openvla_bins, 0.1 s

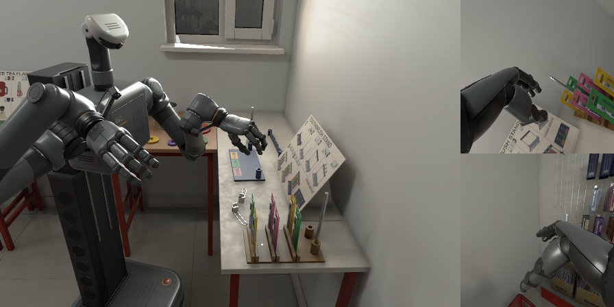R -168 21 656, 73 63 25, 26 8 -96, 96, tips 17 -13 122, 29 106 123, 6 107 125, -18 107 121. L 75 -11 1028, 55 75 37, -68 14 72, 42, tips 17 -17 123, 26 -75 125, 6 -76 124, -13 -40 67. Base. Camera 772, 3 -88 -47

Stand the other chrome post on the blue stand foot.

128 128 128 128 128 128 255 128 128 128 128 128 128 128 128 128 128 128 128 128 128 128 128 128 128 112 128 128 128 128 128 128 128 128 128 128 128 128 126 128 125
